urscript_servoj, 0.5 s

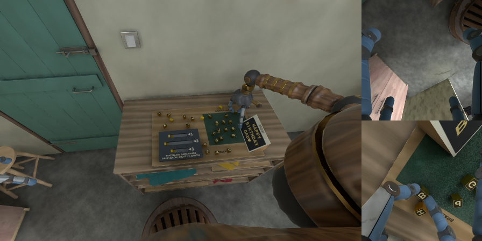R joints 75 75 -109 87 76 -71 -54, 616 -566 40, 0 0 -100, 32 95 0, 18, tips 0 -18 179, 138 0 164, 0 19 179, -138 0 164. L joints -72 -66 102 133 79 -115 110, 365 554 300, 0 0 -100, 0 -100 0, 195, tips 0 110 179, 110 0 179, 0 -110 179, -110 0 179. Torso joints 414. Base. Head -16 55. Camera 103 -20 847, 55 -16 -82, -28 -96 0
servoj([1.3044, 1.3161, -1.8940, 1.5262, 1.3178, -1.2419, -0.9417]) # right
rq_move(232) # right
set_thumb([0.000, -0.018, 0.179]) # right
set_index([0.138, 0.000, 0.164]) # right
set_middle([0.000, 0.019, 0.179]) # right
set_ring([-0.138, 0.000, 0.164]) # right
servoj([-1.2627, -1.1496, 1.7880, 2.3163, 1.3862, -2.0056, 1.9211]) # left
rq_move(0) # left
set_thumb([0.000, 0.110, 0.179]) # left
set_index([0.110, 0.000, 0.179]) # left
set_middle([0.000, -0.110, 0.179]) # left
set_ring([-0.110, 0.000, 0.179]) # left
set_torso([0.414])
set_base([0.000, 0.000, 0.0000])
set_head([-0.2822, 0.9599])

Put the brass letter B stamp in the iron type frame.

servoj([1.3251, 1.3587, -1.8696, 1.6390, 1.3304, -1.2912, -0.7381]) # right
rq_move(251) # right
set_thumb([0.000, -0.013, 0.177]) # right
set_index([0.137, 0.000, 0.165]) # right
set_middle([0.000, 0.013, 0.176]) # right
set_ring([-0.137, 0.000, 0.165]) # right
servoj([-1.2632, -1.1511, 1.7910, 2.3165, 1.3895, -2.0068, 1.9220]) # left
set_torso([0.412])
set_base([0.000, 0.000, 0.0003])
set_head([-0.2800, 0.9592])
